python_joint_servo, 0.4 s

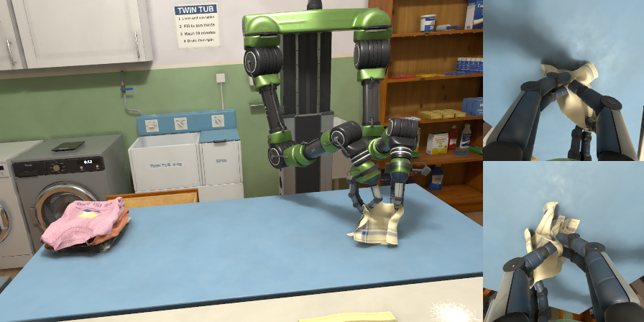R joints -25 13 106 9 -82 168, 530 11 965, -2 -1 -100, -78 -63 2, 0, tips 0 -16 143, 12 -3 145, -12 -2 143. L joints -9 6 116 12 -83 165, 528 125 964, 0 0 -100, 89 -46 0, 0, tips 0 14 143, 12 2 145, -12 1 144. Torso joints 668. Base. Camera 1482 -430 1458, -95 7 -31, 9 99 -6
right.servo_j([-0.444, 0.235, 1.854, 0.149, -1.430, 2.940])
right.gripper.move(0.000)
right.move_thumb(0.000, -0.016, 0.143)
right.move_index(0.012, -0.003, 0.145)
right.move_middle(-0.012, -0.002, 0.143)
left.servo_j([-0.164, 0.102, 2.021, 0.201, -1.446, 2.878])
left.gripper.move(0.000)
left.move_thumb(0.000, 0.014, 0.143)
left.move_index(0.012, 0.002, 0.145)
left.move_middle(-0.012, 0.001, 0.144)
torso.move(0.668)
base.move(0.000, 0.000, 0.000)

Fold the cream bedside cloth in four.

right.servo_j([-0.378, 0.238, 1.967, 0.179, -1.522, 2.945])
right.move_thumb(0.000, 0.005, 0.132)
right.move_index(0.012, -0.020, 0.135)
right.move_middle(-0.012, -0.016, 0.135)
left.servo_j([-0.215, 0.174, 2.053, 0.199, -1.546, 2.940])
left.move_thumb(0.000, -0.008, 0.132)
left.move_index(0.012, 0.020, 0.134)
left.move_middle(-0.012, 0.016, 0.135)
